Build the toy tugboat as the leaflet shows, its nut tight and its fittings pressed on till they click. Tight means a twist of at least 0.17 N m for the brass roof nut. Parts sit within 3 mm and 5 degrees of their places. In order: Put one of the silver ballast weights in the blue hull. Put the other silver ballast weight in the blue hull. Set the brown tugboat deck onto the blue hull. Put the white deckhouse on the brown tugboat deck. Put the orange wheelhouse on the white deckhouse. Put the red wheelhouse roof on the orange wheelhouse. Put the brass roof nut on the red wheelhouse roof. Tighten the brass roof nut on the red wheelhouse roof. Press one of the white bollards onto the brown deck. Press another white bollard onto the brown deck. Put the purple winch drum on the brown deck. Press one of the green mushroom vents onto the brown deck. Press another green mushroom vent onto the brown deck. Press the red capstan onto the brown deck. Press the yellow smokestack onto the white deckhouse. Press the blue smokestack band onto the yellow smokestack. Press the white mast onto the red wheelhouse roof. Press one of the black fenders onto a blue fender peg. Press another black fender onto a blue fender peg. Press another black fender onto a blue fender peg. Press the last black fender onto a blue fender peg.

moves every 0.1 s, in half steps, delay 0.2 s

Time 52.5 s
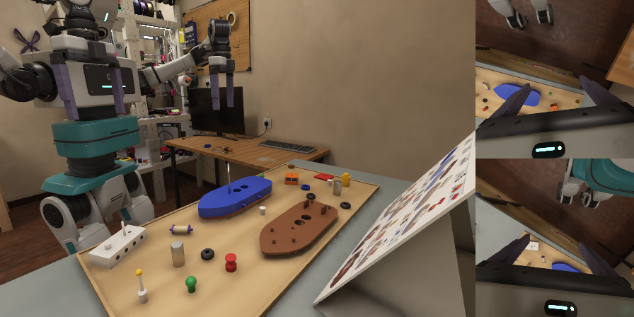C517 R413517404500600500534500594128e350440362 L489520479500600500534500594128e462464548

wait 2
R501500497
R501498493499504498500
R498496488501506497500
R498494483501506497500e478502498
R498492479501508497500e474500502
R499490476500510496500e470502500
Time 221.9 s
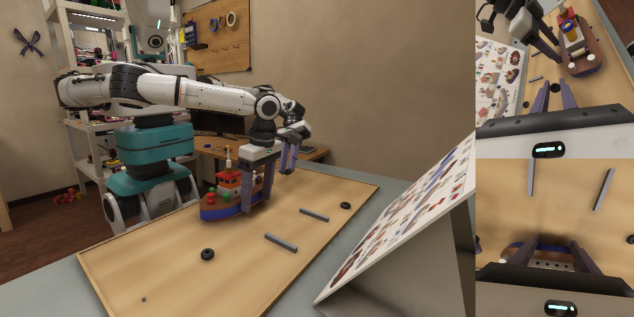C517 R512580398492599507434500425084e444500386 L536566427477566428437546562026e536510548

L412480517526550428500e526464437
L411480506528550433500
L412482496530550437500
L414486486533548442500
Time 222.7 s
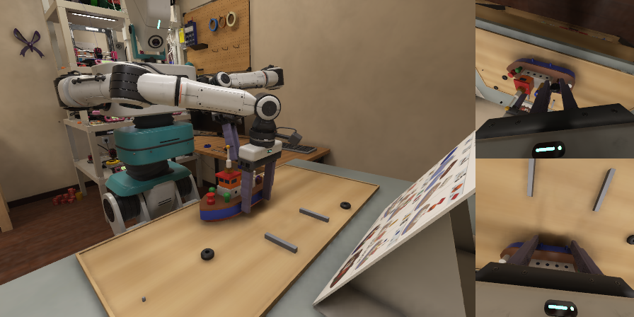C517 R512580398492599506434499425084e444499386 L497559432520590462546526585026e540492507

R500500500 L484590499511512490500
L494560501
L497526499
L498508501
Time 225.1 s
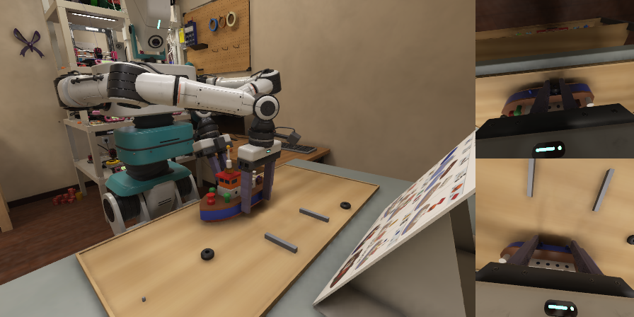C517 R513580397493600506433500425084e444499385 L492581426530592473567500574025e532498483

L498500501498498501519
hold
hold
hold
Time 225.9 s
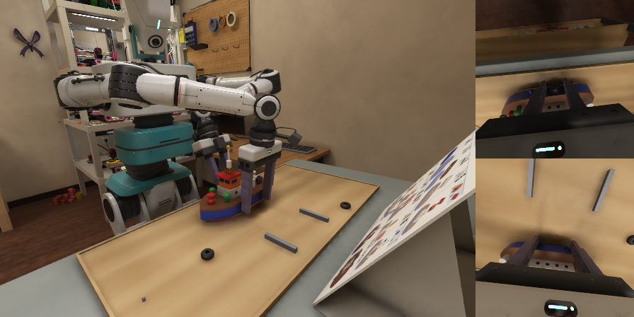C517 R512580397492599507434500425084e444500385 L492581426530591473566500575044e532498483

R495450496 L486474512
R478424475 L487448509
R455410452 L496424502500498500500
R438412433 L509404495494490505500
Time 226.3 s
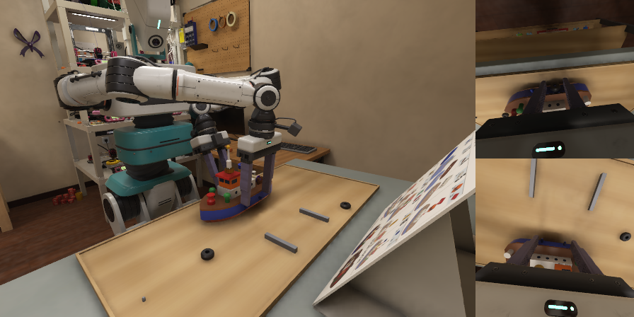C517 R511572396492600506434500425084e443496384 L490577428530591473566501575044e532497483

R434428429502498499500 L524396490484480513500
R449462445 L555418480474468525500
R469494466 L585452469466458534500
R487504484 L602492463461450543500
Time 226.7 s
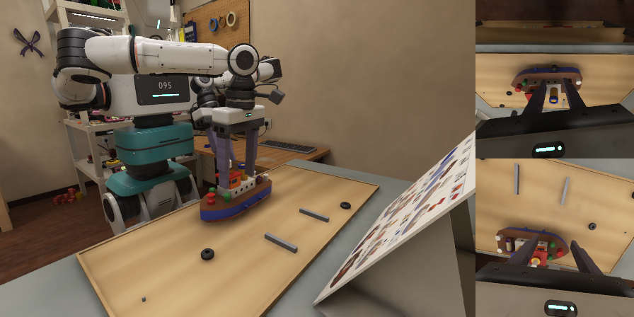C517 R498555382494600507434501424084e429486373 L494556426527591468557512581044e534487491

L601520461460446548500
L595530462461446552500e509558599
Re503504501 L592530464463448555500e499552581
Re504494503 L590530465468450560500
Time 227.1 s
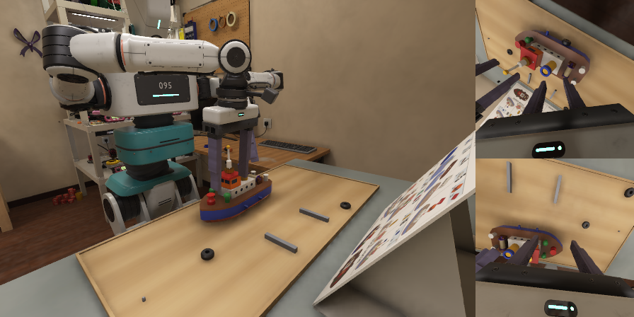C517 R496555379493600507435501424084e425485369 L515555418512586450512549587044e541497516

L589530467470452563500
L589530467471452565500
L591530466474456567500
L594530465476460571500
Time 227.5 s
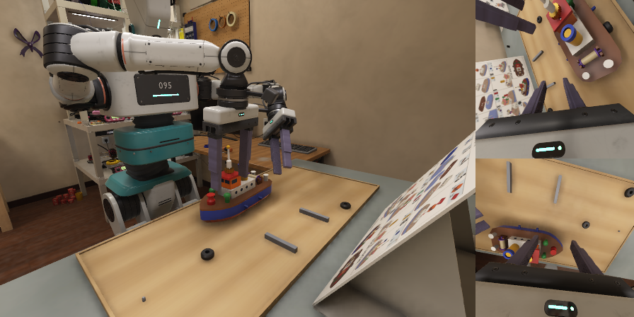C517 R496555379493600507435501424084e425485370 L536562410496574433455559567044e541508530

L599530464478462570500
L593530467482470561500
L584528470487476552500
L573526471490482546500
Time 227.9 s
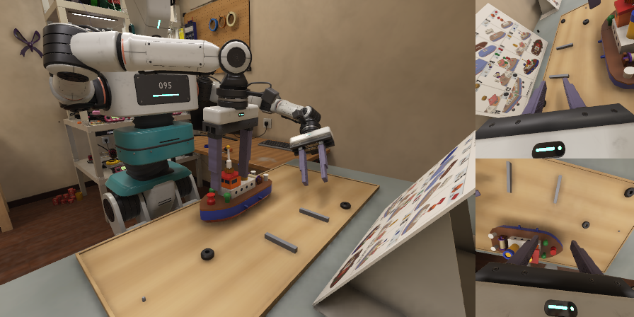C517 R496555379493600507435501424084e425485370 L554567404485558420416536542044e539520528

L558526477492488533500
L547526482494492523500
L531518486497494515500
hold
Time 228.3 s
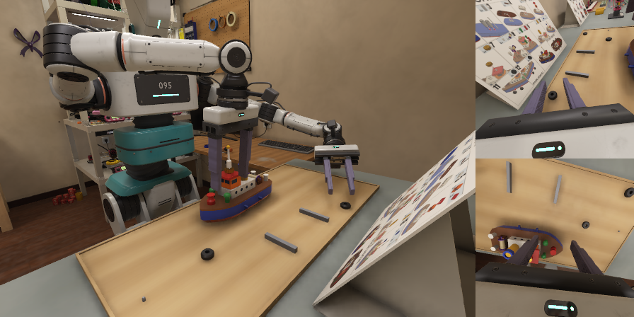C517 R496555379493600507435501424084e425485370 L573574398478544413404504526044e536529511

L504502498
hold
hold
L500510500
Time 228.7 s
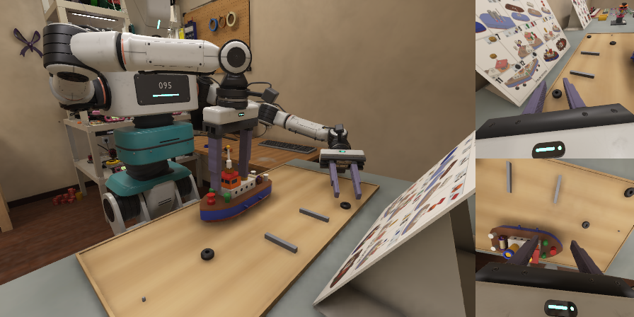C517 R496555379493600507435501424084e425485370 L575575396478542412403500525044e534530503

L499524503
L498528501
L500524500
L498514501
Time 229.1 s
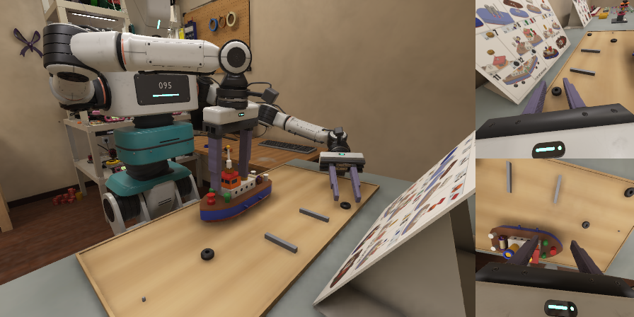C517 R496555379493600507435501424084e425485370 L575579397478542412403500524044e534531502

hold
hold
L502500499502500499460
L502500499502500499460
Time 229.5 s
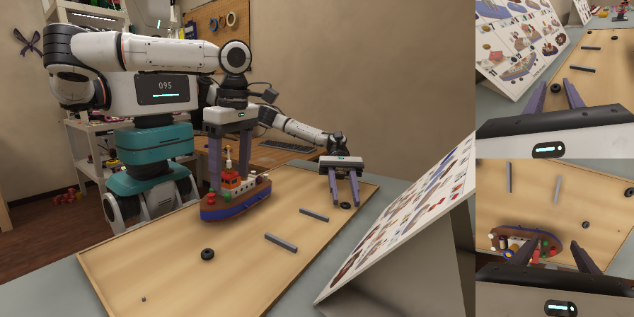C517 R496555379493600507435501424084e425485370 L575581397478542412403500524044e533532500

L500500500500500500460
hold
L500502500500500500474
hold
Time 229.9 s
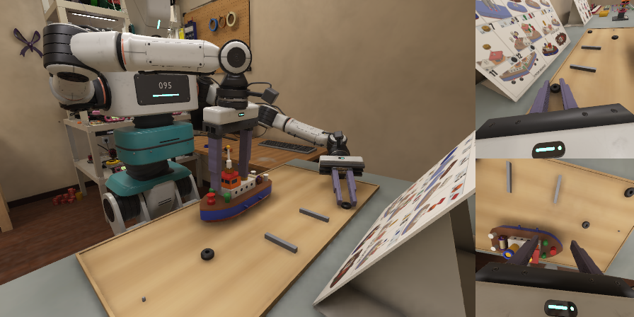C517 R496555379493600507435501424084e425485370 L575581397478542412403500524025e533532500

hold
L497488499
L496468500501500497500
L484456504503504489500
L463460508503508480500
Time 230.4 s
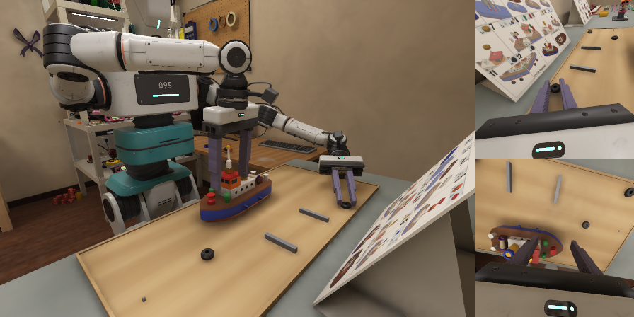C517 R496555379493600507435501424084e425485370 L575580397478542412403500524025e533532501

L448466509503508476500
L442468510505510475500
L427462511508516464500
L406460515511522452500
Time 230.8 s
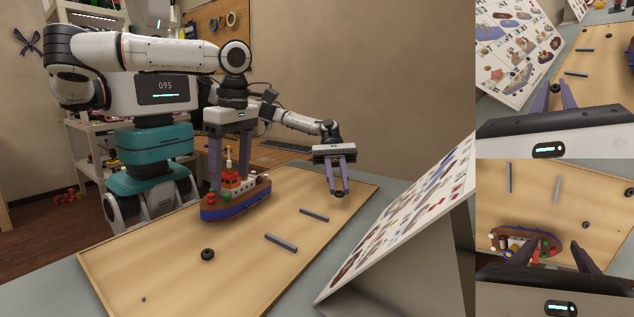C517 R496555379493600507435501424084e425485370 L568572398481548414405513528025e537528516

L395458519514528441500
L388456520519536436500
L387456521524542433500
L389456521527544430500e509430473
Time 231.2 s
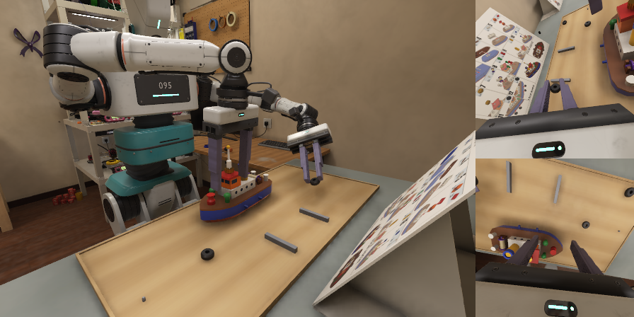C517 R496555379493600507435501424084e425485370 L550563402489560421420542543025e540516528

L392456522529546431500
R500500500 L395454523531550434500
R509508509 L395454523536552439500
R520520521 L393454524539552441500
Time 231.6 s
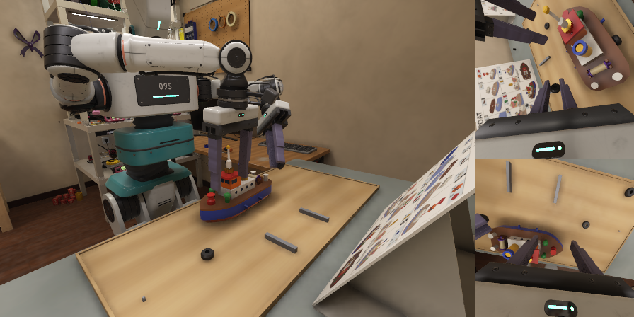C517 R495555379493600507435501424084e425485370 L525553407502576435469562572025e542501523

R536536540 L392454522539552446500
R553552558 L390454523539552453500e445406386
R562564567 L390474523538548460500
R561568565 L390504523534542466500
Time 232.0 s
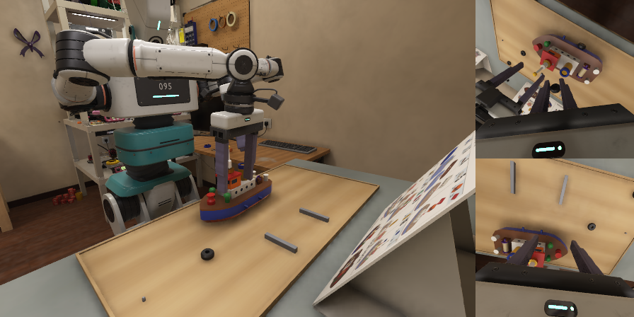C517 R500559384493599507435501424084e430487373 L502542412518587454526541587025e537483502

R541566544 L414548517527534475500
R516558519 L451592510521526484500
R505542502499502498500 L478618505514514493500
R502524499 L492624502
